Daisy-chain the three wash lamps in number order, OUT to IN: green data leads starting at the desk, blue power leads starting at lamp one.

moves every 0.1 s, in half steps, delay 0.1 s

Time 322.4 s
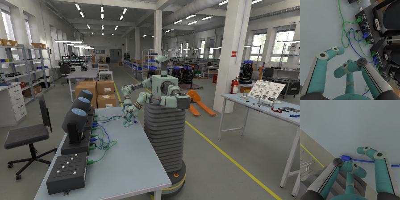C517 R452642602513587452476550583041t500528602i525514646m476514646e432602698 L454620506438576482426436479036t500472602i522488647m479487647e553571484

R563502524504456501500
R539500514502472499500
R521498509
R509498504
hold
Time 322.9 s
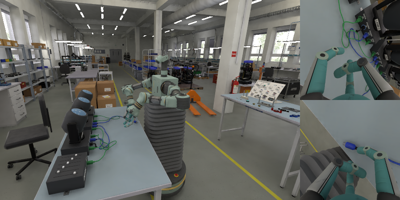C517 R461642605522588457459548577041t500529602i525514646m476514646e432601697 L454620506438576482426436479036t500472602i522488647m479487647e553571484

hold
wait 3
R502500501
hold
hold
hold
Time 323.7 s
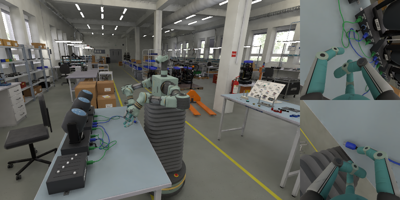C517 R461643605522588457459548578041t500529602i525514646m476514646e432601697 L454620506438576482426436479036t500472602i522488647m479487647e553571484

hold
R505508496
R509520489
R515538479
R517550470
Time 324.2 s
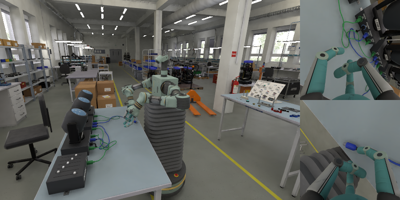C517 R463646602522588458459548578041t500529602i525514646m476514646e432604695 L454620506438576482426436479036t500472602i522488647m479487647e553571484

R519556470e518554466
R516552475e519550472
R512540484e516540481
R508526490e511526487
R505514496
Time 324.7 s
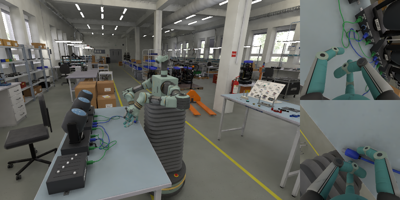C517 R465655598522588458459548578041t500529602i525514646m476514646e435613690 L454620506438577482426436479036t500472602i522488647m479487647e553571484

hold
R502500501
hold
hold
hold
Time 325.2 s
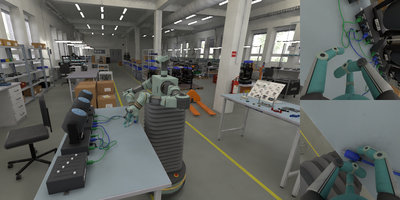C517 R465656598522588458459548578041t500529602i525514646m476514646e436613690 L454620506438576482426436479036t500472602i522488647m479487647e553571484

Ri489494502m511494502
hold
Ri488494501m511493501
Ri485492498m514492498
Ri484492497m516492497
Ri482493495m518494496
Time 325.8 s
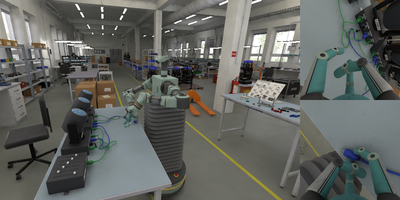C517 R465656598522588458459548578027t500528602i517506651m483505651e436613690 L454620506438576482426436479036t500472602i522488647m479487647e553571484

Ri480495493m521496493
Rm521498493
hold
hold
hold
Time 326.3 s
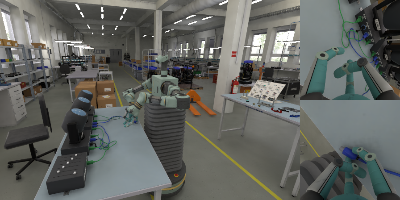C517 R465656598522588457459548578026t500529602i517505651m483504652e436613690 L454620506438576482426436479036t500472602i522488647m479487647e553571484

R501480502500506500500
R497460503500514500500
R487438504500532500500
R473430507500548500500
R461438509500562500500
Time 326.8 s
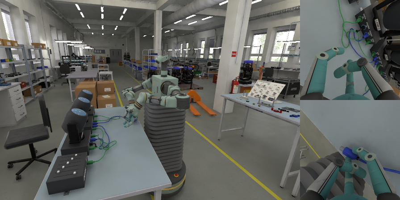C517 R462647598514588454474548584026t500529602i517506651m484504652e433608690 L454620506438576482426436479036t500472602i522488647m479487647e553571484

R451452509500568500500
R447468510500570500500e491474507
R445476511500570500500e494480502
R443480512499572502500
R441482512499572502500
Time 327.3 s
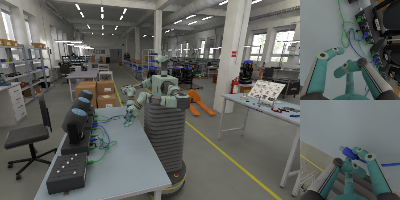C517 R452642599494588453511548587026t500528602i517506651m484504652e431601692 L454620506438576482426436479036t500472602i522488647m479487647e553571484

R441486512500572500500
R438486515500572500500
R434488518500572500500
R431488521500572500500
R426490526498572501500
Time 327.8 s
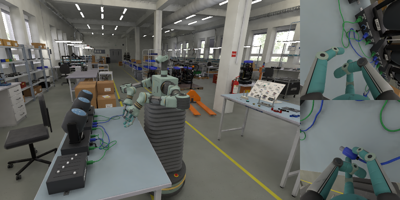C517 R436640603470588463555548569026t500529602i517506651m484504652e429595689 L454620506438577482426436479036t500472602i522488647m479487647e553571484

R420490534498572501500e493474498
R413492545501570502500e495474504
R403492554501570502500e496478516
R396494566500566500500
R390498576500562500500
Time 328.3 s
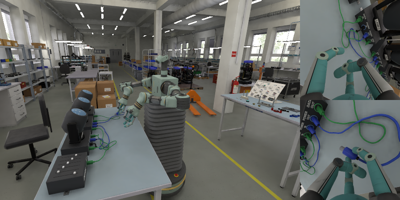C517 R419639611456588480579548539026t500529602i517506651m484504652e428590691 L454620506438576482426436479036t500472602i522488647m479487647e553571484

R386502583500556500500
R382506584501548502500
R382510582501540502500
R380518577500530500500
R378526569500516500500
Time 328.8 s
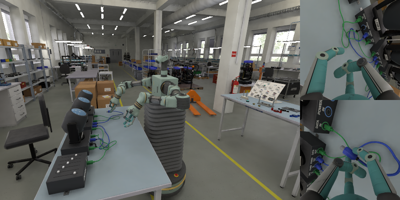C517 R393641629452588496587548510026t500529602i516507652m484502651e429589700 L454620506438576482426436479036t500472602i522488647m479487647e553571484

R375536557
R380540537501498502500
R389542518
R413534501
R440526494
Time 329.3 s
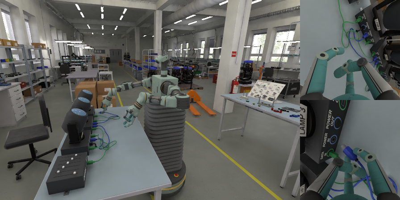C517 R372649635453588497588547509026t500528602i516509652m484501651e430594700 L454620506438576482426436479036t500472602i522488647m479487647e553571484

R467512494
hold
hold
hold
R502498501
hold
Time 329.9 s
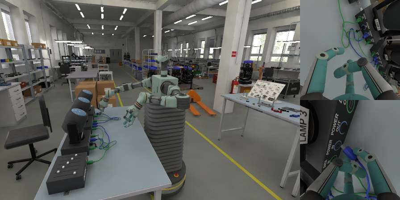C517 R367650634452588496587548510026t500529602i516509652m484501651e430595698 L454620506438576482426436479036t500472602i522488647m479487647e553571484

R502498501502494501500
R502498501507486502500
R501498502511478503500
R501498502513472503500
R501498502516470504500
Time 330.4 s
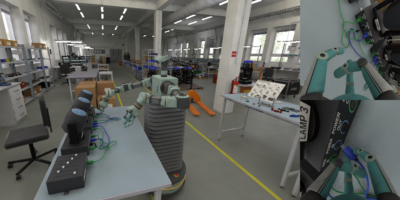C517 R367651634451587496585548521026t500529602i516509652m484501651e430595698 L454620506438576482426436479036t500472602i522488647m479487647e553571484

R501498502516470504500
R501498502516470504500
R501498502516470504500
R501498502511476503500
R501498502507484502500
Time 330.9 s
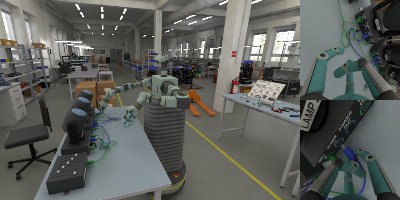C517 R367651634450587495577547542026t500529602i515510652m484500651e430595698 L454620506438576482426436479036t500472602i522488647m479487647e553571484

hold
hold
hold
hold
R498498501505500505500
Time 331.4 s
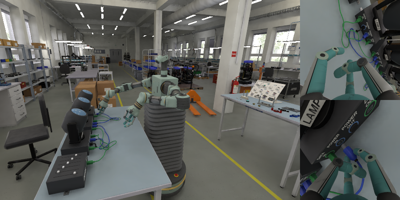C517 R367651633450586495576547545026t500528602i515510652m484500651e430595699 L454620506438576482426436479036t500472602i522488647m479487647e553571484

R494496500508498508500
R491496498508498508500
R489496499
R491498498
R491498498
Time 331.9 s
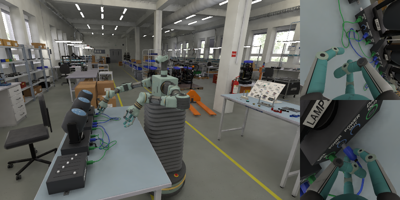C517 R365651633447585498574548548026t500529602i515510652m484500651e430595696 L454620506438576482426436479036t500472602i522488647m479487647e553571484

R491496498
R489496499
R489494499
R487494499
R485494500
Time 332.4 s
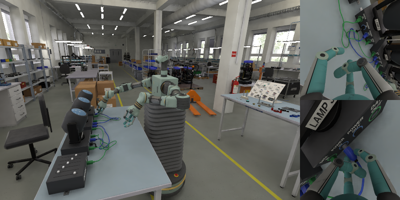C517 R363651632447585498574547548026t500529602i514512652m484500651e429595694 L454620506438576482427436479036t500472602i522488647m479487647e553571484

R484496500
hold
hold
hold
hold
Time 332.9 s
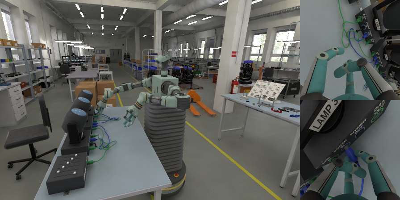C517 R362651631447585498574547548028t500528602i512515651m483502652e429594693 L454620506438576482427436479036t500472602i522488647m479487647e553571484

R491498507503502503500
R494498508505502503500
R494498510507502504500
R492498510509500504500
hold
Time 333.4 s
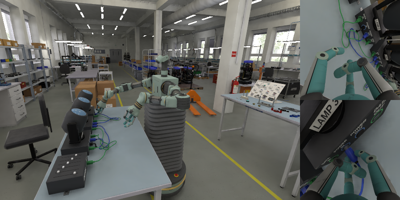C517 R362651632447585500574546550028t500529602i513515652m482502652e429594692 L454620506438576482426436479036t500472602i522488647m479487647e553571484

R488498509
R486498508
R485498506
hold
hold
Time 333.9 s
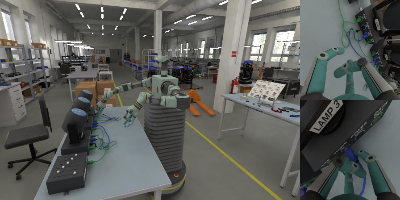C517 R361651632447585502573545551028t500529602i514513652m482504652e429594691 L454620506438576482427436479036t500472602i522488647m479487647e553571484

hold
hold
hold
hold
Ri511504499m490508499
Ri513504499m491510499
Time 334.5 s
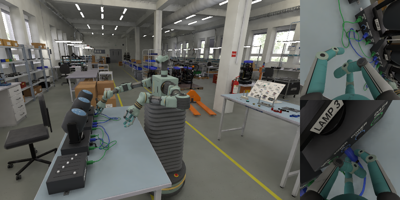C517 R361650632446584502573546551031t500529602i516514651m480506651e429594691 L454620506438576482426436479036t500472602i522488647m479487647e553571484

Ri513503498m491511498
Ri508503499m491510498
Ri499500500m496503499
Ri496500501m502497501
Ri496499500m505495501
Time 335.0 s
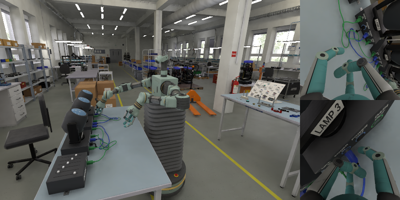C517 R360650632446584502573546550044t500528602i524517650m471515650e428594691 L454620506438576482426436479036t500472602i522488647m479487647e553571484

Ri499498498m505497499
Rm504499497
Rm503502496
Rm503503495
Rm505503495
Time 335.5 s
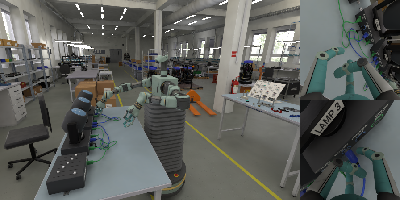C517 R360651632446584502573546550040t500529602i523515648m475513647e429594691 L454620506438577482426436479036t500472602i522488647m479487647e553571484

Rm505502497
Rm505500500
Rm504499504
R503498503498502501500m507494503
R508500506490504503500m507492502
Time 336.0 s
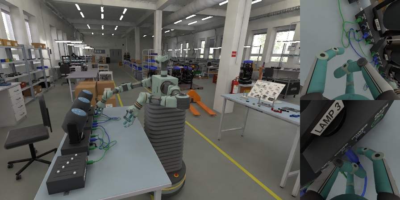C517 R360651632446584502573546550039t500529602i523515648m478514648e429594691 L454620506438576482426436479036t500472602i522488647m479487647e553571484

R513502509481508505500m504492502
R518504512473510507500m500495501
R520504513471512508500m496500499
R522504511469512507500m492507498
R523504508469512507500m492512498
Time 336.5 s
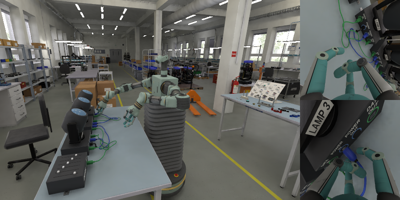C517 R363652633442581492574556537038t500529602i523515648m477508649e431597700 L454620506438576482426436479036t500472602i522488647m479487647e553571484

R521504509469512507500m495509498
R521504509471512508500i501500499m500503498
R516502506479508506500m503499499
hold
Ri501500499
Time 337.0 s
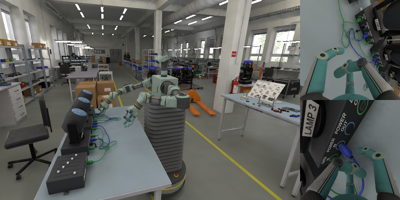C517 R366653634438576483573564521041t500528602i523515647m474515647e434602707 L454620506438576482426436479036t500472602i522488647m479487647e553571484

hold
hold
R501498504i488492501m512493502
Ri481488493m520488493
Ri480488492m521488491
Ri479488488m522487487
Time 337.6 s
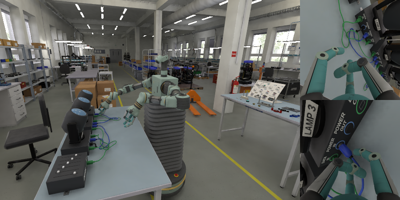C517 R366653634438576482573565521019t500529602i510505643m488506645e435602707 L454620506438576482426436479036t500472602i522488647m479487647e553571484

Ri481490488m522488484
R501496502i479491487m523490484
Ri480494487m523493484
Rm523495485
hold
